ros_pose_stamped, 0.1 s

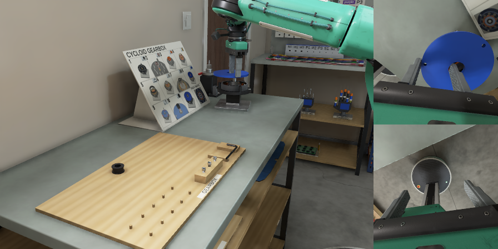R 347 -139 377, 0 1 -100, 0 -100 -1, 110. L 630 5 164, 0 0 -100, 79 -62 -1, 57. Base. Camera -23 1126 403, 59 -74 -33, -78 -62 0
right_pose: {position: {x: 0.3469, y: -0.1394, z: 0.3775}, orientation: {x: -1.000, y: 0.000, z: 0.001, w: 0.005}}
right_gripper: {position: 0.1100}
left_pose: {position: {x: 0.6295, y: 0.0050, z: 0.1638}, orientation: {x: -0.899, y: -0.438, z: 0.001, w: 0.003}}
left_gripper: {position: 0.0566}
base: {forward: 0.0000, left: 0.0000, turn_left: 0.000}

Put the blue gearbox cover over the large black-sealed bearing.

right_pose: {position: {x: 0.3468, y: -0.1397, z: 0.3772}, orientation: {x: -1.000, y: 0.000, z: 0.001, w: 0.005}}
left_pose: {position: {x: 0.6338, y: -0.0292, z: 0.1597}, orientation: {x: -0.896, y: -0.444, z: 0.001, w: -0.001}}
left_gripper: {position: 0.0468}
base: {forward: -0.0001, left: 0.0000, turn_left: 0.000}
